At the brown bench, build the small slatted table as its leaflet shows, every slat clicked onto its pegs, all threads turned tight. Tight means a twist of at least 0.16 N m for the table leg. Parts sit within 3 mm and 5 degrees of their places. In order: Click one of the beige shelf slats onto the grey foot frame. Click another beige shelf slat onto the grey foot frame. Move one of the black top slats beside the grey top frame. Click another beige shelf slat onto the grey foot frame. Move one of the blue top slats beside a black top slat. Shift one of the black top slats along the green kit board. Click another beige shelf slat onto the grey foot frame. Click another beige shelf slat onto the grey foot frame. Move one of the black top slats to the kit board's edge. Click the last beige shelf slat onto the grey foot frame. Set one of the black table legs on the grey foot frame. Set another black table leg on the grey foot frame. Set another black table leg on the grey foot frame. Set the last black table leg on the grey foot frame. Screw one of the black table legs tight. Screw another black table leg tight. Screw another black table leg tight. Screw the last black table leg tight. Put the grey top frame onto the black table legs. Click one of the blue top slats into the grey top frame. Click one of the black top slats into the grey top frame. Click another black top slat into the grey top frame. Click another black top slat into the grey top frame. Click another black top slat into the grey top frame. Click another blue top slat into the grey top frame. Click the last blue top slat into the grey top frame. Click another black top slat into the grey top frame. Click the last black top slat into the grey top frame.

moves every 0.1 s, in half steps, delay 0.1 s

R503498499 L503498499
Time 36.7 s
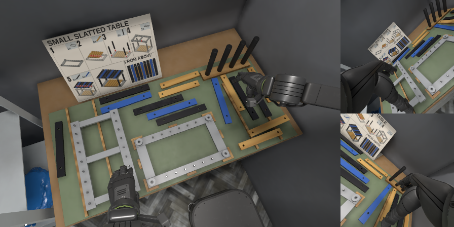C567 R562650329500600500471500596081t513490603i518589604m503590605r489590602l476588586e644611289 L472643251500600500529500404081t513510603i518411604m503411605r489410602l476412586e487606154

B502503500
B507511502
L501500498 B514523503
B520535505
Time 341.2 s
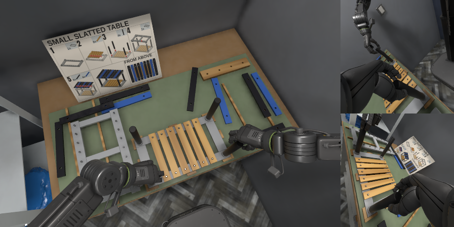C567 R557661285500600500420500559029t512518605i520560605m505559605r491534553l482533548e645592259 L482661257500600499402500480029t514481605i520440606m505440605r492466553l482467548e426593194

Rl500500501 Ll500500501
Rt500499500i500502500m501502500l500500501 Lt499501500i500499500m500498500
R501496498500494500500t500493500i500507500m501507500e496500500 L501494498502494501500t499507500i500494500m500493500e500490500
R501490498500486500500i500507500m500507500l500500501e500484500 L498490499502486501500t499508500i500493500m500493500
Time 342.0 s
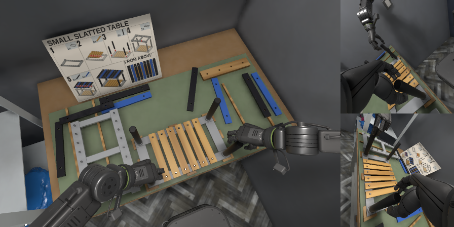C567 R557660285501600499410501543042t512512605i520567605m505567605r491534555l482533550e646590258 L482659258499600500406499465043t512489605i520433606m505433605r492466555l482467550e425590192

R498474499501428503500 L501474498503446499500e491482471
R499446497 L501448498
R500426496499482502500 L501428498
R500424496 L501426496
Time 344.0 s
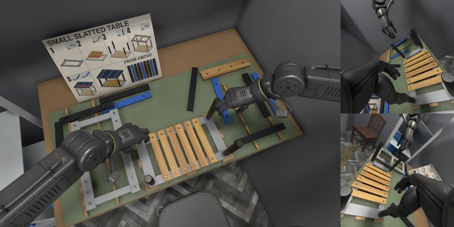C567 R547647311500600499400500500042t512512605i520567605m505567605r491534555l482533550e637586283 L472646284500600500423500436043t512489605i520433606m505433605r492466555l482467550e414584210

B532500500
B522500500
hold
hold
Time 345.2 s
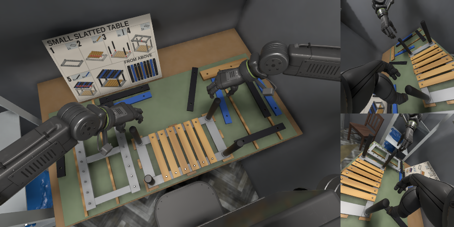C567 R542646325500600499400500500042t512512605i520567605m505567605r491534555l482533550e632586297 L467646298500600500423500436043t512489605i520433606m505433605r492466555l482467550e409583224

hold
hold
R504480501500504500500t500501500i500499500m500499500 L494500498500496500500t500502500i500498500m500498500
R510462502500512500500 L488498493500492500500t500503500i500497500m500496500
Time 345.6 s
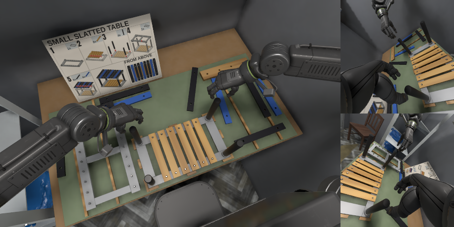C567 R542646324500600500400500500042t512512605i520567605m505567605r491534555l482533550e632586297 L468646297500600501423500436043t512489605i520433606m505433605r492466555l482467550e409583224

R529470508500530500500 L479498488500486500500m500497500
R545496516500548500500i500499500m500499500 L474500484500480500500
R563526525500566500500 L468508484500474500500
R570542530500576500500 L463516484500470500500
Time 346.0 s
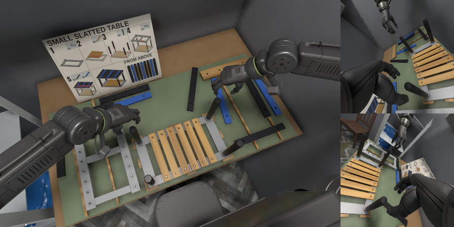C567 R546642326500600500401500514041t512513605i520566605m505566605r491534555l482533550e635586293 L465646296500600500427500431049t512491605i520430606m506430605r492466555l482467550e408584220

R573550533500582500500 L459524485500466500500
R574552531500582500500 L457530482500462500500
R574552531503582499500 L457536482500460500500
R576552532503582499500 L457540482500460500500
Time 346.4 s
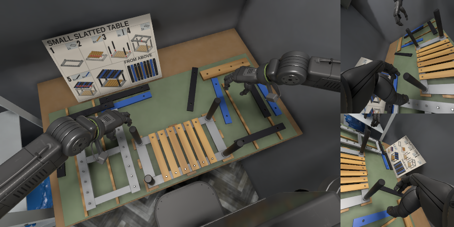C567 R558650331499600499417500555040t512513605i520565605m505565605r491534555l482533550e642590286 L458649294500600500441500419049t512492605i520430606m506430605r492466555l482467550e406586214

R576550532503582499500 L459544483500460500500
R575550534501582498500 L461546484500460500500
R575552534501584498500 L463550484499460502500
R575552534501584498500e496506511 L465552485499460502500
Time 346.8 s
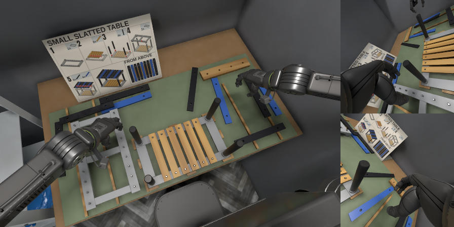C567 R570659337499600500451500587040t512513605i520565605m505565605r491534555l482533550e646594282 L451657291500600500462500408049t512492605i520430606m506430605r492466555l482467550e406590209

R575552534503584499500e489502517 L465554485500460500500
R577552534503582499500 L465556485500460500500
R576552532501582498500 L465556485500460500500
R576552532501582498500 L465556485500460500500
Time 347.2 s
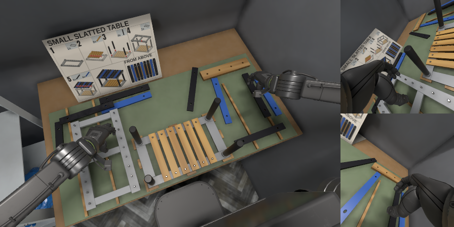C567 R582667343499600500496500600040t512513605i520565605m505565605r491534555l482533550e645595283 L445666289500600500484500401049t512492605i520430606m506430605r492466555l482467550e405594206

R576552532501584498500 L465556485502460501500
R576552532501584498500 L465556485502460501500
R576552532501584498500e463512542 L465554485500462500500
R576552532499582497500e458514544 L467550486500464500500
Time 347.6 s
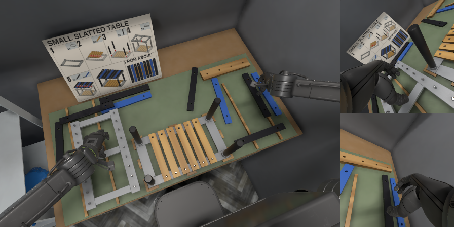C567 R595676348499600500542500591040t512513605i520565605m505565605r491534555l482533550e641597288 L439675287500600500507500400049t512492605i520430606m506430605r492466555l482467550e405598205

R576552532499582497500e456512546 L471546487500466500500
R573552533498580499500 L475542487499470502500
R566548528500574500500 L483536489499478502500
R557544525501564498500 L486530493499484502500
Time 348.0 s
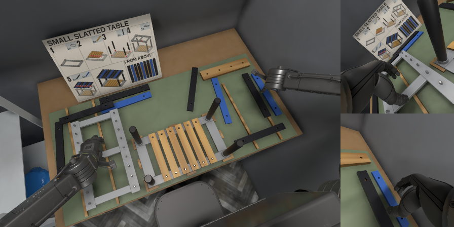C567 R607685354500600500579500562040t512513605i520565605m505565605r491534555l482533550e634599295 L434684285501600500526500403049t512492605i520430606m506430605r492466555l482467550e406602206

R541544517501546498500 L493526495500490500500
R524542509501530498500 L495520496
R512530502 L499512497
hold
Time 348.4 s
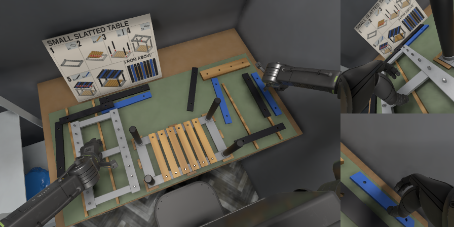C567 R615693358500600500594500535040t512513605i520565605m505565605r491534555l482533550e628603300 L432688284500600500533500406049t512492605i520430606m506430605r492466555l482467550e406604207

hold
hold
hold
R501518498t500501500 L499508497t500495500i500504500m500505500
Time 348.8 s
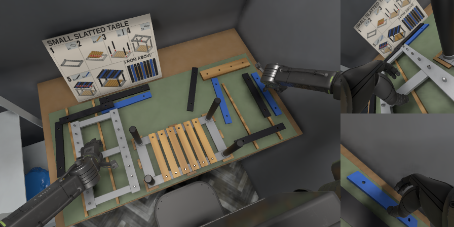C567 R616695358500600500594500533040t512513605i520565605m505565605r491534555l482533550e627605300 L432689284500600500534500406049t512492605i520430606m506430605r492466555l482467550e406605207

R501536496 L499518497
R501548496 L499530497t500495500i500505500m500505500
R501546496 L500536500t500496500i500506500m500505500
R501532498 L501538498t500496500i500506500m500505500
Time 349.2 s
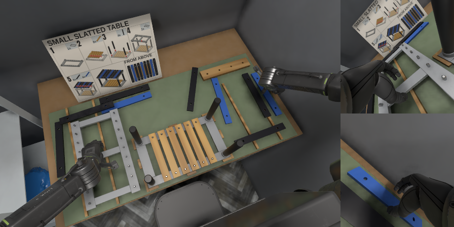C567 R616701358500600500594500533039t512513605i520565605m505565605r491534555l482533550e625607301 L432693284500600500534500406039t512487605i520435606m505435605r492466555l482467550e406606208

L501534498t500496500i500506500m500505500
L501526498t500496500i500507500m500505500
L501518498t500495500i500507500m500505500
L501510498502500501500t500495500i500502500m500505500
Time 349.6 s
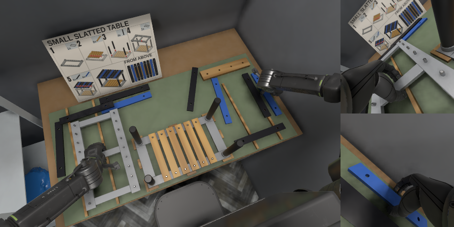C567 R616703358500600500594500533039t512514605i520565605m505565605r491534555l482533550e624609302 L432698284500600500533500406028t513482605i520442606m505442605r492466555l482467550e407609211

Rm500499500 L501506498t500494500m500505500
Lt500494500m500499500
Lt501493498i499507498m500504498
L501500498500498500500t502481493i498514496m499511495r500500498l500500498
L501500498t503470486i497520493m499517492
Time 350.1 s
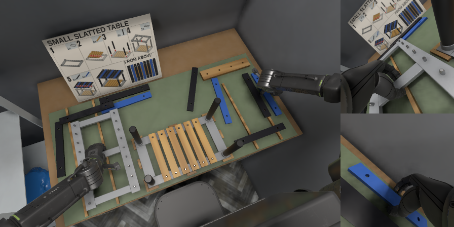C567 R616703358500600500594500533039t513514605i520565605m505565605r491534555l482533550e624609302 L432699284500600500533500406022t513477605i520443606m506443605r492466555l482467550e407609211

Lt504467484i497521492m499518492r500500498l501500498
Rt500501500 L501498496500498500500r500500498l501499498
Lt504468485r500500498
L501498498r500500498l500500498
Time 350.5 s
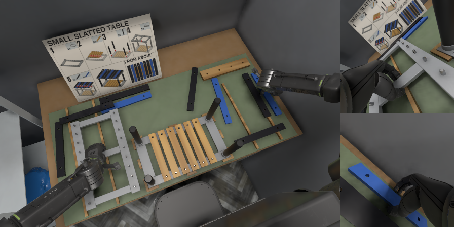C567 R616703358500600500594500533039t512514605i520565605m505565605r491534555l482533550e624609302 L432699284500600500535500406019t513476604i520445606m506445605r492466552l483466547e407610211

Lr500500498l500500498
hold
Rt500505500i500495500m500494500 L501488498r500500498l500500498e499488504
Rm500495500 L501468498
R499500497499498502500t500505500i500495500m500495500 L501440498
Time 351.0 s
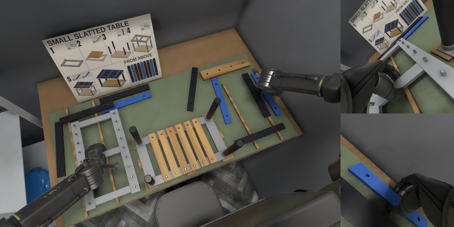C567 R616703358500600500594500533035t512515605i520563605m505563605r491534555l482533550e624609302 L432699284500600500535500406019t512477604i520445606m506445605r492466549l482466544e407609211

R501500496499496502500t500505500i500495500m500495500 L501412498r500499498l500499499
Rt501505500m500495500 L503386499
R503502497500496500500t500505500i500495500m500494500 L503358499
Rt500502500i500499500m500499500 L504344499500502500500
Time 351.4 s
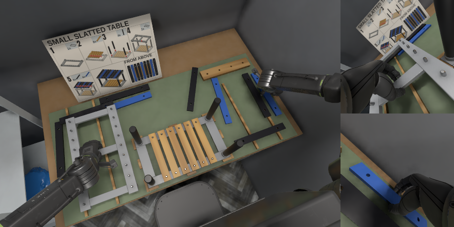C567 R616703358500600500594500535028t513518605i520558605m506558606r491534555l482533550e624609301 L432685284500600500535500406019t512477604i520445606m506445605r492465547l482466543e406604207

R501502498500496500500t501515496i499494498m499494497r500500499l501500499 L506336500500504500500
Rt502528490i498488496m499488495r500500497l501500498 L522342499500512500500t505467484i497519493r500499500l500499500
R501502498500496500500t504536484i498483494m499483492 L542352502500524500500
Rl500500498e497500501 L571372505500538500500e499468502
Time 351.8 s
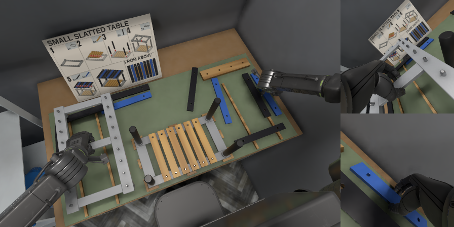C567 R615704358500600499593501536025t513520604i520557605m505557605r491534553l482533548e624609301 L433659284500600500532500405019t513477604i520445606m506445605r492465547l482465543e406597198

R503500499500496500500i498482494r500500498l500500498 L595398507500552500500e501466526
Ri497482494r500500498 L614428508500564500500
R503500499r500500498l501501498 L626456510500570500500
L633476510500574500500
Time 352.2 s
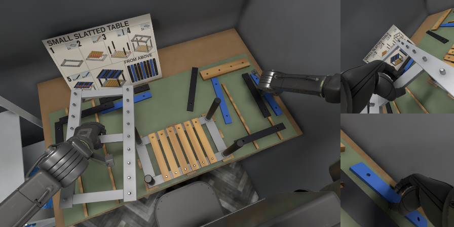C567 R616704358500600499592500538024t513521604i520557605m505557605r492534551l482533546e624609301 L448644286500600500503500400019t513477604i521445606m506445605r492464547l482465543e405592199

Rr500500498l500500498 L637488510500576500500
L640494508500578500500
L640496508501578498500e520480609
Rt503534485r500501499l500501499 L639496510501578498500e528480617
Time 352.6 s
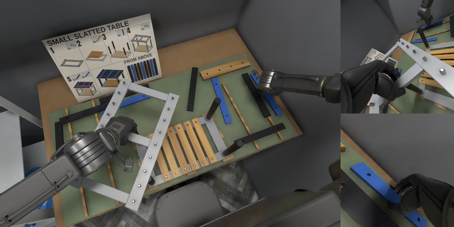C567 R616704358500600499592500538024t513521604i520557605m505557605r492534549l482534544e625609301 L470642287499600500461500408019t513477604i521445606m506445605r492464547l482465543e406589213

L637496510501576498500e540482623
L639496510501576498500e550484627
L639496510501576498500e563490630
Rr500501499 L629500509501572498500e566494618
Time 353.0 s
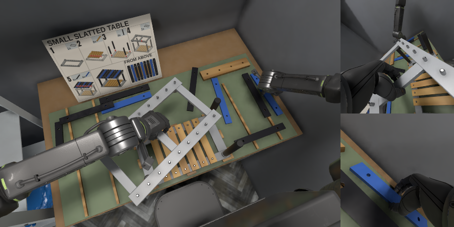C567 R616704358500600499592500538024t512521604i520557605m505557605r492535548l482535543e625609301 L492642289499600500426499433019t513477604i521445606m506445605r492464547l482465543e412586233

L612504507501562498500e567504603
L584514503501546498500e552510574
Re494498504 L552522502501528498500e535518549
L528524500501514498500e518516526
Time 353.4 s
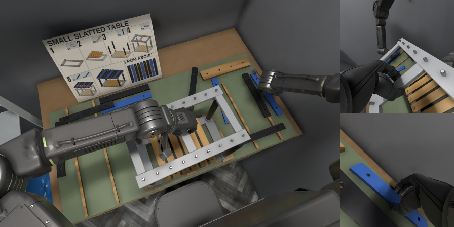C567 R616704358500600500592500538024t512521604i520557605m505557605r492536547l482535543e625609301 L510644291499600500408499461019t513477604i521445606m506445605r492464547l482465543e422585250

L511516498e507510511
hold
hold
hold
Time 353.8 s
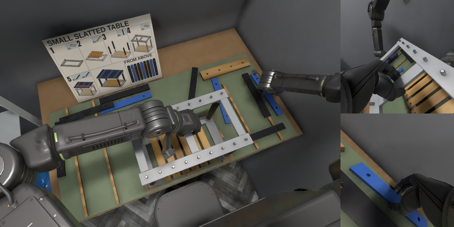C567 R616704358500600499592500538024t512521604i520557605m505557605r492536547l482535543e624608301 L512647291500600500406500465019t513477604i521445606m506445605r492464547l482465543e424587253

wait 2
L499500497
L499504497
L498510499501500498500
L499510497
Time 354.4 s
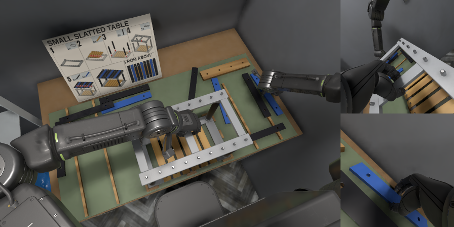C567 R616704358500600499592500538024t512521604i520557605m505557605r492536547l482535543e624608301 L512647291500600500406500465019t513477604i521445606m506445605r492464547l482465543e424588254

L499510497
L501508498
L501510498
L501510498
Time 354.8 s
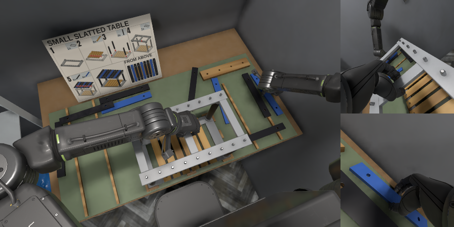C567 R616704358500600499592500538024t512521604i520557605m505557605r492536547l482535543e624608301 L512650291501600500406501465019t513477604i521445606m506445605r492464547l482465543e424589253

L499510496
L499508496
L499508496
L501510498
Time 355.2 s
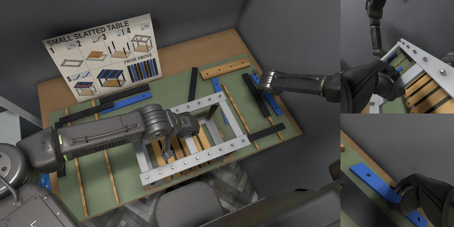C567 R616704358500600499592500538024t512521604i520557605m505557605r492536547l482535543e624608301 L512652291501600500406501465019t513477604i521445606m506445605r492464547l482465543e424591254

L501510498
L501510498
L501508496
L501508496
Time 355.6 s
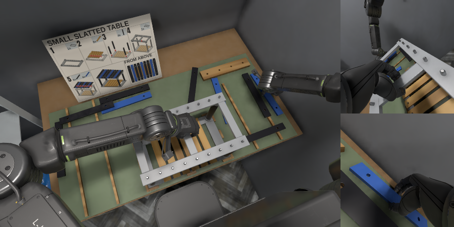C567 R616704358500600499592500538024t512521604i520557605m505557605r492536547l482535543e624608301 L512654291501600500406501465019t513477604i521445606m506445605r492464547l482465543e424592254

hold
L499502497
hold
hold
R501480498500498500500 L499496497t503473489i497516494m499514494
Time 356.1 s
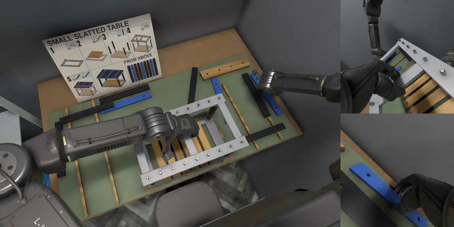C567 R616704358500600499592500538024t512521604i520557605m505557605r492536547l482535543e624608302 L512656291501600500406501465019t513477604i521445606m506445605r492464547l482465543e424593254

R499458497500496500500t503531488i498484495m500485494 L501500498t501489497i499506498m499505498
R495430496502486501500t502526491i499486496m500487496r500501499l500501499 Lt500501500i500499500m500499500
R488410493502472501500t502521494i499489497m500490497 L499494497
R480386491500452500500 L497480497t500501500i500498500m500498500
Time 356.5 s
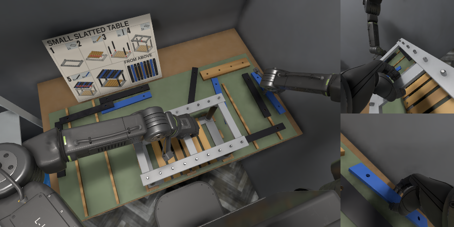C567 R616699358500600500591500541024t512521604i520557605m506558605r492536547l482535543e627606300 L512656292501600500406501465022t513479605i520445606m506445605r492464547l482465543e424593254

R474368489500436500500m499489496e571446439 L494462500t500501500i500497500m500498500
R471356487500424500500e577450424 L477452515t500504500i500495500m500495500r500500501l500500501
R468352484500420500500 L456452533t500509500i500491500m500490500l500502502
R462356482500418500500 L430460557t500507500m500493500r500502505l501503503
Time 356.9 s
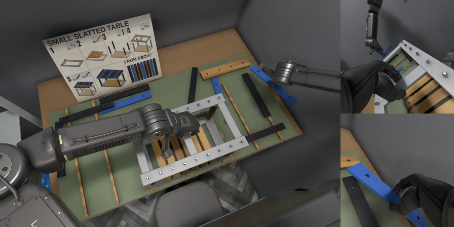C567 R612679357500600500574500567025t511520605i520557605m506558606r492536546l481536542e639597290 L511651292501600500406501465027t513481605i521441606m506441605r492464548l482465543e424591253

R458362480500418500500 L411468574r500501503l500501503e480500473
R448376474500418500500 L400476583500498500500t500501500l500500503e484508479
R438392467502418501500e522496463 L394482585500494500500i499500500r500500502l500500502e487508483
R425414454502418501500e522504457 L388492578502486501500e487512483
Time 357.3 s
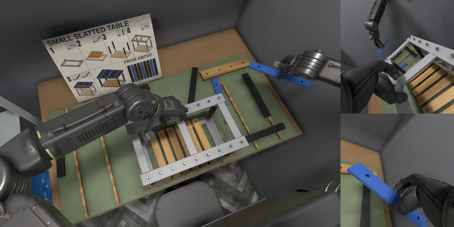C567 R606656354500600500536500593025t511520605i520557605m506558606r492536546l481536542e648594277 L498645303501600500406501465041t512487605i521434606m506434605r492466551l482467547e420590249

R414434443499418502500e515508471 L385504571502476501500l500500501e488514481
R401454432499418502500 L380520560502466501500r500500502l500500501e484514475
R388470423499416502500t504522493 L379534552502456501500l500500501
R379484417500416500500 L377550540501446503500r500500502l501500502
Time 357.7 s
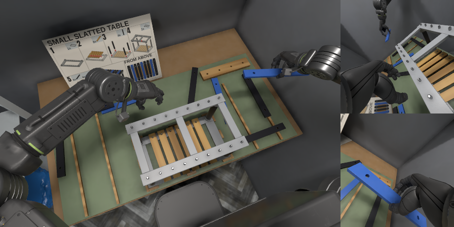C567 R593644346500600500491500600025t511520605i520557605m506558606r492536546l481536542e651595271 L480645316502600500411501454041t512488605i520434606m506434605r492466553l482467548e418592245

R374494414499418502500 L378562530499438502500
R371498410499418502500 L381568523499432502500
R371498410499418502500 L385572518499430502500
R371498410499418502500 L386574516501430503500e490510481
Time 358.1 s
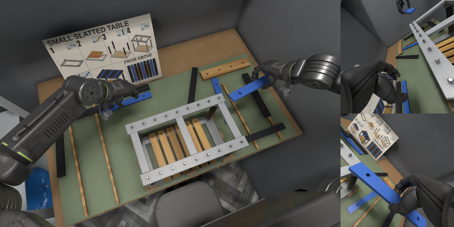C567 R573642332500600500447500585025t512520605i520557605m506557606r492536546l481536542e650594274 L460654322501600500430501428041t512488605i520434606m506434605r492466555l482467550e414595240

R371498410497418501500e451470576 L386574516502430501500
R371498410497418501500e441464585 L385574518502430501500
R373498411497416501500e421458593 L385574518502430501500
R373500411500416500500 L386574516501430503500
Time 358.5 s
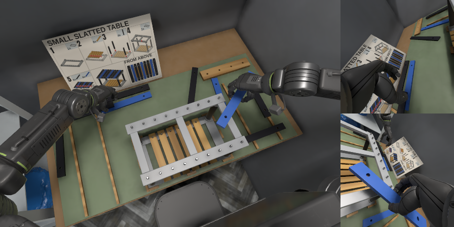C567 R552642318500600500415500552025t512520605i520557605m506557606r492536546l481536542e643590285 L441666326501600500464500407041t512488605i520434606m506434605r492466555l482467550e413597237

R373500411499418502500 L388574516501430503500
R373498411499418502500 L389572517501430503500
R375500412497420501500 L392570516500432500500
R385500418499426502500e368484575 L408564513502442501500
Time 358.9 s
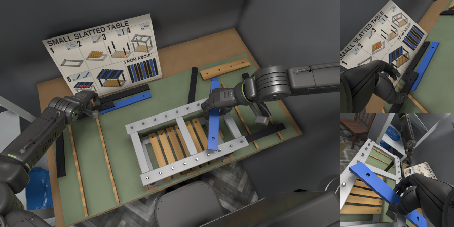C567 R531642304501600501400501508025t513520605i520557605m506557606r492536546l481536542e628584300 L422679329500600500503500400041t512488605i520434606m506434605r492466555l482467550e414602239

R403504428499438502500e379492558 L428556510502454501500
R431514449499456502500 L455548507501470503500
R460524469499474502500 L478538503501482503500
R483522483 L496524501
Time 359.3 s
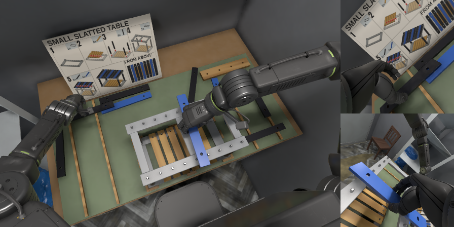C567 R514643293501600501404501470025t513520605i520557605m506557606r492536546l481536542e608582311 L407689331501600500531500405041t512488605i520434606m506434605r492466555l482467550e418608243

hold
L504502499
hold
hold
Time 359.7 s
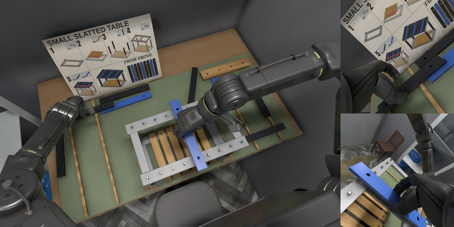C567 R512646291500600501406500466025t513520605i520557605m506557606r492536546l481536542e604584312 L406692331500600500534500406041t512488605i520434606m506434605r492466555l482467550e419610244

hold
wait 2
L505496498
hold
hold
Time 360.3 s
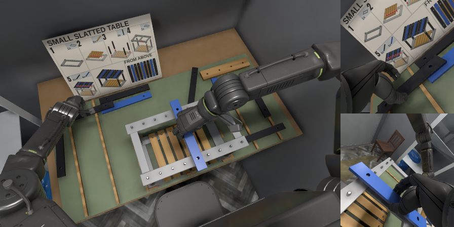C567 R512646291500600501406500466025t513520605i520557605m506557606r492536546l481536542e604584312 L407692331500600500534500406041t512488605i520434606m506434605r492466555l482467550e419610244

L503498497
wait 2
R503504499499500502500 L505516498500498500500
R502510501501500504500 L506534500498496499500
R502512501 L506546500
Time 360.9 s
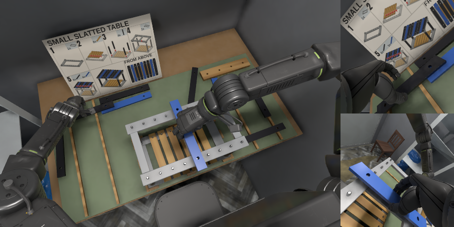C567 R512646291499600501406500466025t513520605i520557605m506557606r492536546l481536542e604584312 L407693331500600500535500406041t512488605i520434606m506434605r492466555l482467550e419611244

R502512501 L504546499
R503510499 L503530497
R501510496 L501516496
R501508496
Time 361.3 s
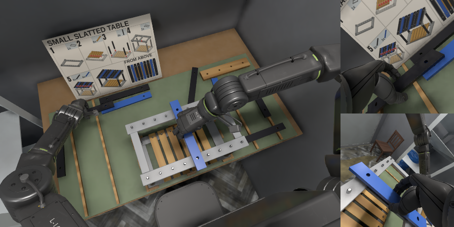C567 R512648291498600501406498466025t513520605i520557605m506557606r492536546l481536542e605586312 L407700332500600499536499407041t512488605i520434606m506434605r492466555l482467550e422616247

R501508496
L503498497
hold
hold
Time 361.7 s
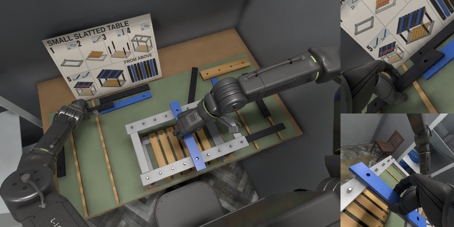C567 R512649291498600501406498466025t513520605i520557605m506557606r492536546l481536542e605586312 L407701332500600499536499407041t512488605i520434606m506434605r492466555l482467550e423616247

hold
R501500496t502516496i499492498m499492497 Lt500497500i500504500m499503500
R501502496t501506499i500497499m500497499 L503498497500502500500t500495500i500506500m499505500
Rt500499500i500501500m500501500 L503498497500504500500t500495500i500506500m500505500
R503498499t500499500i500501500m500501500 Lt500495500i500507500m500505500
